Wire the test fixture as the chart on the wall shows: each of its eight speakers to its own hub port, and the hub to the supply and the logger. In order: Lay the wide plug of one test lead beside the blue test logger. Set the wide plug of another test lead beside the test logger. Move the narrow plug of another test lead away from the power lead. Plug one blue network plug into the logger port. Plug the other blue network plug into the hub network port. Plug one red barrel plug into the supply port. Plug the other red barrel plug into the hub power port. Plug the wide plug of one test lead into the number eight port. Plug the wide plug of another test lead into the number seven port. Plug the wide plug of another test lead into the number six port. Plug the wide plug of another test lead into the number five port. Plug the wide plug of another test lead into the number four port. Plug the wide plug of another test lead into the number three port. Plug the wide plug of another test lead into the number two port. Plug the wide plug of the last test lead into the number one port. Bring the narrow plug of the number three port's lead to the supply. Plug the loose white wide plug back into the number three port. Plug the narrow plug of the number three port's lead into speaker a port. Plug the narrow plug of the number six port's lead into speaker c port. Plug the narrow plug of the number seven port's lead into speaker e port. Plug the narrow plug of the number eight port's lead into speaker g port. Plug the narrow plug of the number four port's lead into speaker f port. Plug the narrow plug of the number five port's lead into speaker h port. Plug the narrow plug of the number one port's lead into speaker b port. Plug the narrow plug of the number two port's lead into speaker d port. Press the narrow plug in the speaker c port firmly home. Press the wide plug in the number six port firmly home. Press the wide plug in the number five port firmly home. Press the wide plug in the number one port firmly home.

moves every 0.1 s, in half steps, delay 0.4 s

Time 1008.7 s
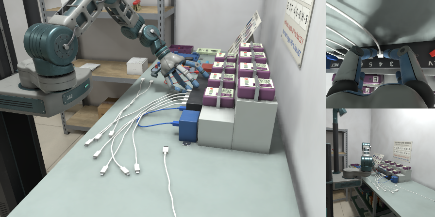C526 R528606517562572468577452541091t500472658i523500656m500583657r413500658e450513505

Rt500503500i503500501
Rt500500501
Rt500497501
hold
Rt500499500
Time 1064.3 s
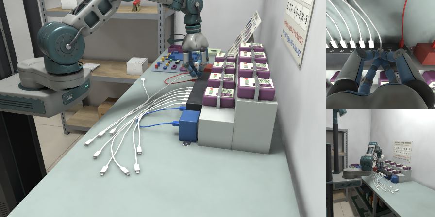C526 R536594530513599497585491552010t500482658i514500657m500511658r490500658e469510495

Rt500507497i492500496m500491496r509500495
Ri490500495m500490495r510500495
Rt500497499i502500500m500490494r511500494
hold
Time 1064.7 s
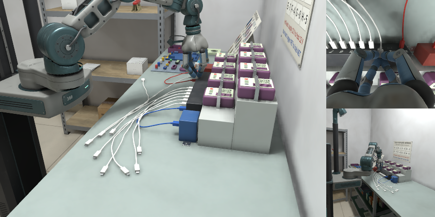C526 R536595530513599497585490552010t500482658i514500658m500511658r490500658e469511495

R500504500
Rt500497499i502500500
Rt500497499i502500500
Rt500497500i502500500m500490495
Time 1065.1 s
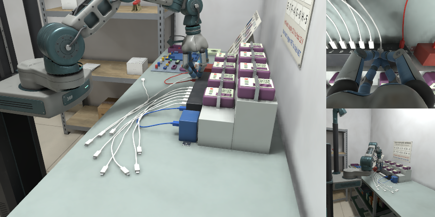C526 R536595530513599497585490552009t500482657i515500658m500510657r491500658e469511495

Rt500494501i502500500
Rt500493502i502500500
Rt500494502i502500500
Rt500497501i502500500
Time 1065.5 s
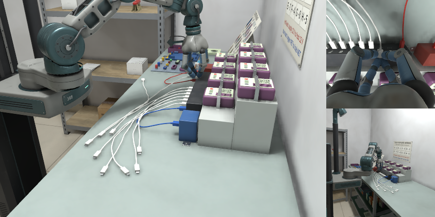C526 R536595530513599497585490552014t500477656i516500657m500510657r491500657e469511495

Ri502500500
Ri502500500
Ri502500500
Ri502500500
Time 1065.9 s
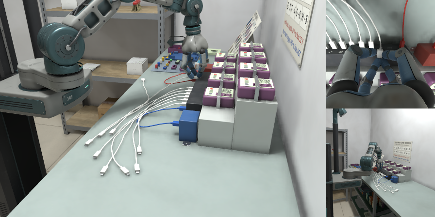C526 R536595530513599497585490552021t500470658i519500657m500510657r491500657e469511495

R499502502500500496500i502500500
R497502501497500489500i502500500
R495504502495500479500i502500500
R494506504492500471500i502500500
R492506503490498466500i503500500
R492506503491500464500t500500499i503500500
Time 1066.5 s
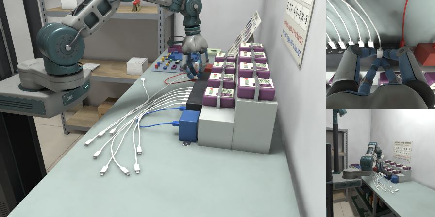C526 R536595530517598496585488552021t500470658i522500657m500510657r491500657e468510495

R492506503491500464500i503500500
R493506501492500467500i503500501
R496506500493500474500i502500500
R497504501496500482500
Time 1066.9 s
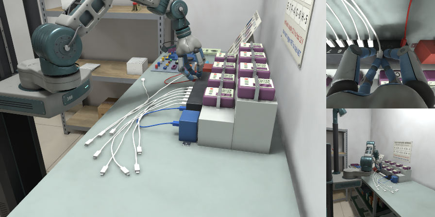C526 R535596530536593491581474553021t500470658i525500657m500510657r491500657e461508497

Ri501500500
R500502500499500497500
hold
hold
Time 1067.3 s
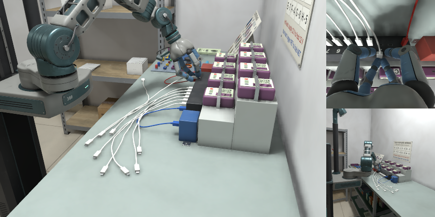C526 R534596531556582486573459555021t500470657i528500657m500510657r491500657e453508500

Rt500504500i495500500m500496500r499500500
hold
Rt500504500i495500500
Rt500499500i495500500m500499499
Rt500499500i495500500
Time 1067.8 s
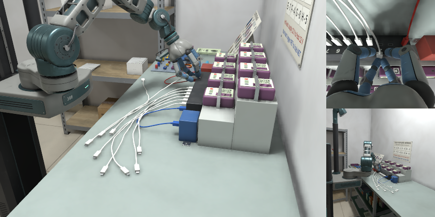C526 R534596531557581486572458555021t500470657i528500657m500510657r491500657e453508500

Ri495500500
Rt500506500i505500500
Ri505500499
Rt500508500i505500499
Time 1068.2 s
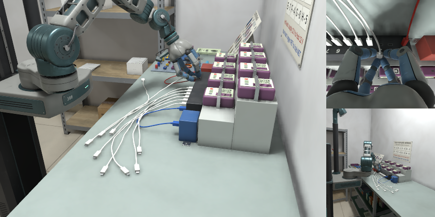C526 R534596531557581486572459555019t500473657i522500657m500511659r488500658e453508500

Rt500508499i505500500
Rt500508499
Rt500507498i503500501
Rt500503498
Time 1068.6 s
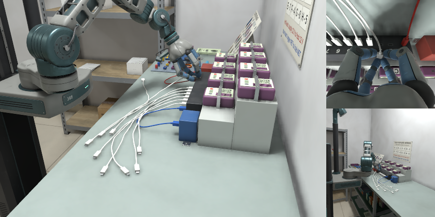C526 R534596531557581486573459555016t500476658i524500657m500512659r488500658e453508500

Rt500499497i498500500
Rt500494498i495500499
Rt500492499i492500499
hold
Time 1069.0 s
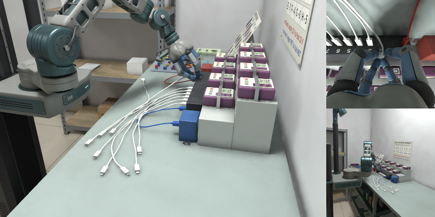C526 R534596531557581486573459555010t500482658i529500658m500512659r488500658e453508500

Rt500501502i501500500
Ri505500500
hold
Rt500497500i495500500m500494499
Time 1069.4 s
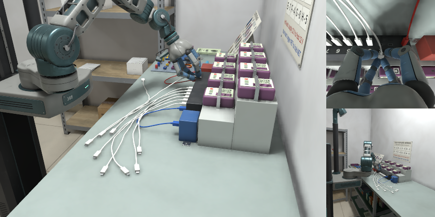C526 R534596531557581486572458555017t500476655i524500658m500511658r488500658e453508500

Ri495500500
Ri495500500
Ri494500500
hold
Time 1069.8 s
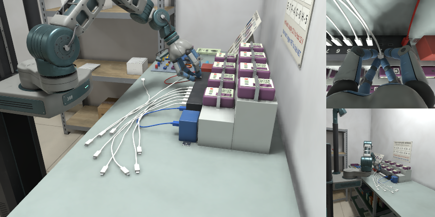C526 R534596531557581486572458555016t500477658i527500658m500511659r488500658e453508500

Rt500504499i494500497m500490495r508500496
Rt500512495i483500490m500478486r520500488
R498502499t500519490i472500482m500467476r530500479
R496500500t500520490i471500481m500465474r532500477
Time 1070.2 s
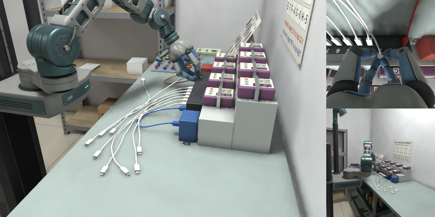C526 R534596531557581486572458555017t500474657i521500658m500510659r488500658e453508500

R488496501i472500482
R483494503t500518491
R480492503i473500483r530500478
R479494505t500516493i476500486m500469478r527500481
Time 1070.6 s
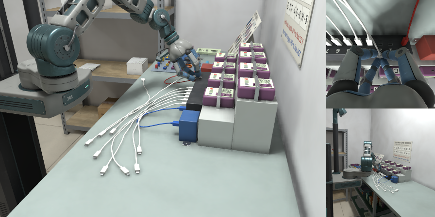C526 R534596531557581486572458555013t500477656i518500656m500508658r490500657e453508500

R481496506t500512495i482500490m500475483r522500486
R487496504e489500499
R492498503e490504497
hold
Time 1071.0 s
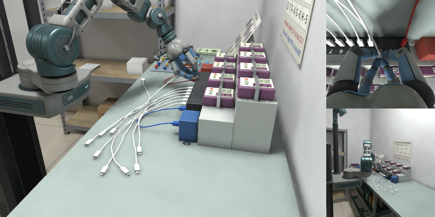C526 R531595531557581486572458555012t500477656i517500656m500508658r491500657e450506500

hold
hold
hold
Rt500512495m500505500r495500500
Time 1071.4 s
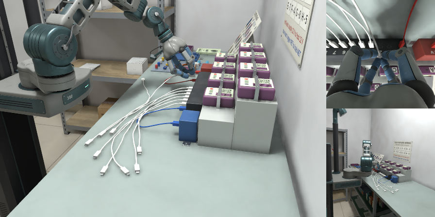C526 R528594532557581486572458555013t500477656i517500656m500508658r491500657e448506500

hold
Rm500511504r487500505
Ri483500491m500513505r487500505
Ri484500491m500513504r487500504
Ri485500492m500514504r487500504
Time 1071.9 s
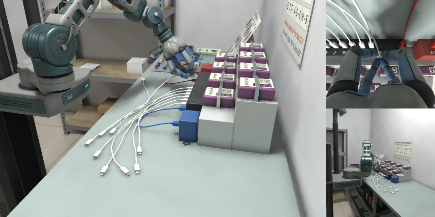C526 R528594532557581486572459555015t500476656i517500656m500510658r488500657e448506500

Rm500514503r486500503
Ri486500492m500514503r486500503
Rm500514502r486500502
Rm500514501r486500501
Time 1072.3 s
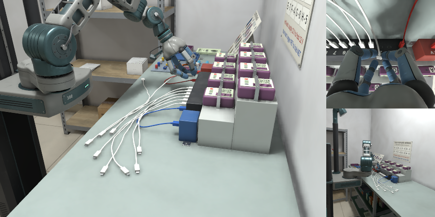C526 R528594532557581486572459555029t500476657i516500655m500524663r474500662e448506500

Rt500514494i486499493m500514501r486500501
hold
hold
R490500502
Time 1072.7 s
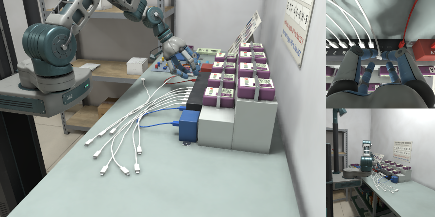C526 R528594532557581486572459555044t500476657i516500655m500539666r459500665e448506500

R479504505
R469512509499502497500
R463524510497504492500
R468538510497504487500
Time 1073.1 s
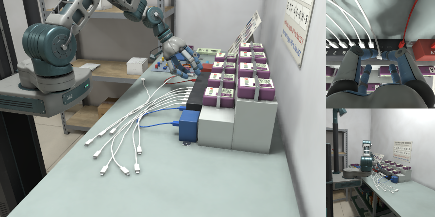C526 R528594532557581486573459555057t500476657i516500656m500552667r446500666e448506500

R473546509496506487500
R481538506497506489500
R488526505497504492500
R495514502498502495500
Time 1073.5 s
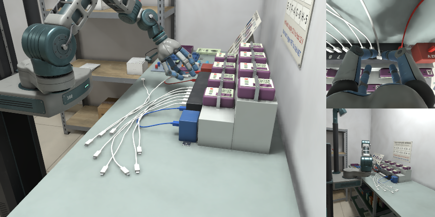C526 R522597534559579485572457554058t500476657i516500656m500553667r446500666e445507502

hold
hold
hold
Rm500505498r495500498
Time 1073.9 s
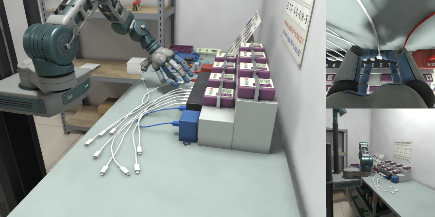C526 R518605535564574481571452553058t500476657i516500656m500553667r446500666e443512508

Rr494500499
Rm500505499r493500499
Rm500505498r491500498
Rm500505498r492500498
Rm500505498r491500498
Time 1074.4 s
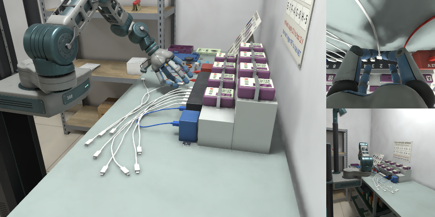C526 R518605535565573480570452553060t500476657i516500656m500555666r443500665e443513509

Rm500505498r490500498
hold
hold
Rm500509498r491500497
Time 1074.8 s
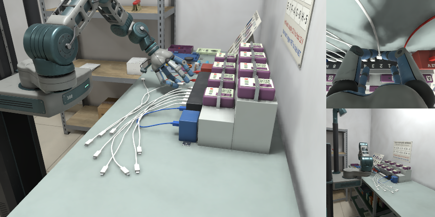C526 R518605535565573480570452553066t500476657i516500656m500561664r434500664e443513509

Rm500509498r491500497
Rm500509498r491500497
Rm500509497r493500497
Rm500509497
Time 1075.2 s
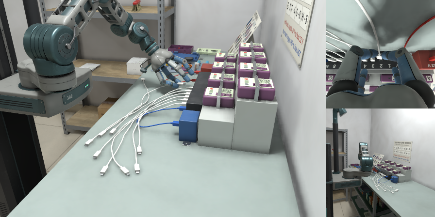C526 R518605535565573480570452553070t500476657i516500656m500564663r426500662e443513509

Rm500508497
hold
hold
hold
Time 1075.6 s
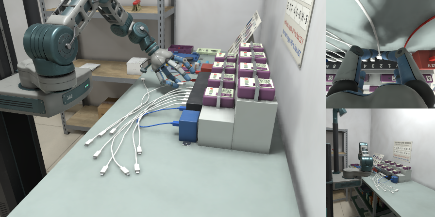C526 R518605535565573480570452553082t500476657i516500656m500576660r415500658e443513509

R506500501497500501500
R514502498495500502500
R526506498490500502500
R535506498488500501500
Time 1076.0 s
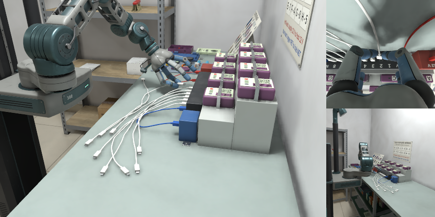C526 R518605535565573480570452553088t500476657i516500656m500583657r413500657e443513509

R535504498488500501500
R531504496491502500500
R521502498494502499500
R511502497i490500495m500499501
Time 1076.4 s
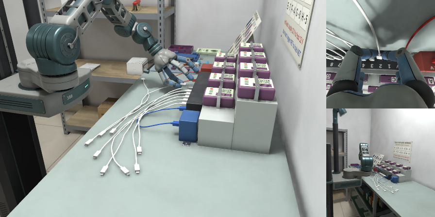C526 R522606534564573476571456555088t500476657i516500656m500583657r413500657e446514511

hold
R501502498m500497502
Rm500495502
Rm500493502
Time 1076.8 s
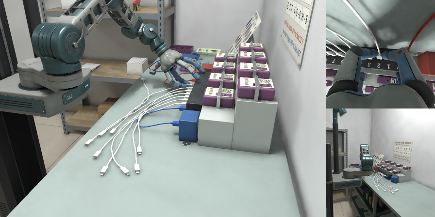C526 R528607534564571472571459557089t500476657i516500656m500584657r413500657e451518515

Ri492500496m500493501
R504502497
R506502496
R507502495
R509502496
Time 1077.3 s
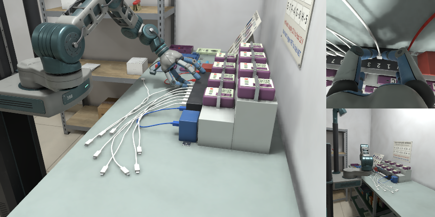C526 R528607534565571472571458557089t500476656i517500656m500584658r413500657e451518515

R509502496
R509502496499500502500
hold
R509504496
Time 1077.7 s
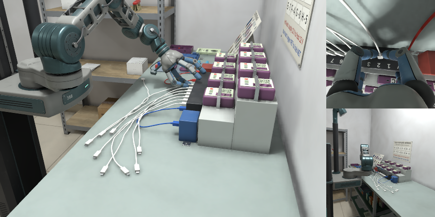C526 R529606533565571472571458557085t500478656i519500657m500582658r413500657e451518514

hold
hold
R502504496
R496504498
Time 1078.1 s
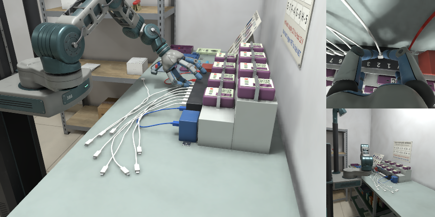C526 R529606533565571472571458557083t500479656i520500657m500581658r413500657e452518514

R486504502
R472502506
R466502510
R467502508
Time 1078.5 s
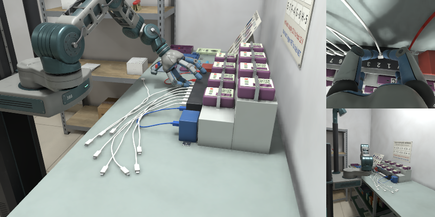C526 R529606533565571472571458557083t500479655i521500657m500582658r413500657e451518514

R475502505e483500498
R483502503
R493502501m500503499
Ri489500495m500505499
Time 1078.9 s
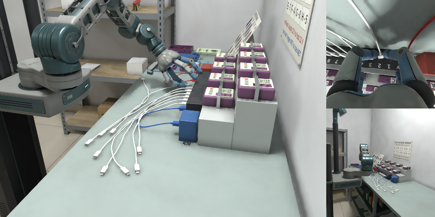C526 R523606535565571472571458557083t500479655i521500658m500582658r413500657e448517515

Rm500504499
hold
hold
R504498497503502499500
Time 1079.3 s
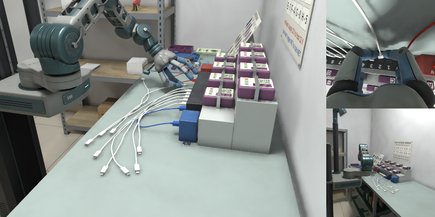C526 R521607535564571472571459557082t500479655i521500658m500580658r413500657e447517515

R509498496507506499500
R520498492513512497500
R526498489514514494500
R526498489514512494500
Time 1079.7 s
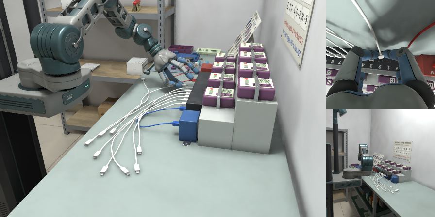C526 R521607535564571472571459557084t500480655i522500658m500583657r413500657e447517515

R521498490511510497500
R514498494505506498500
R508500497
hold
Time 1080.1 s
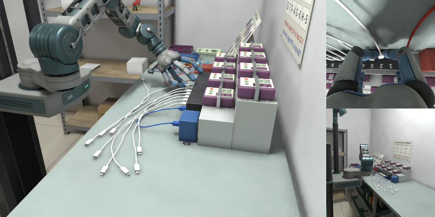C526 R525606533564572473574452547084t500480655i522500658m500583657r413500657e448517513

hold
hold
R503500499
R505500498
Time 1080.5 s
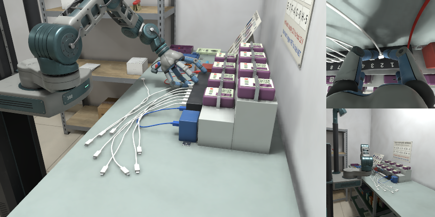C526 R528606532564572473575449542084t500480655i522500658m500583657r413500657e450518512

R508500497
R508500497
R509498496
R511498497
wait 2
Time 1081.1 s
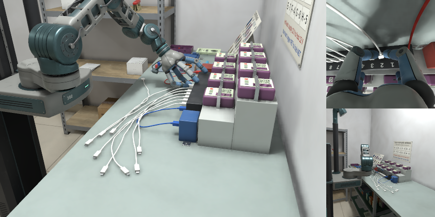C526 R529606532564572473575450543084t500480655i522500658m500583657r413500657e451518512

hold
R502502496
R496502500
R485500503
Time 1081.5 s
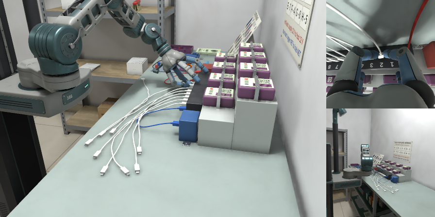C526 R530606532564572473575450543084t500480655i522500658m500583657r413500657e451518512

R472500506
R468500506
R470500507
R477500506
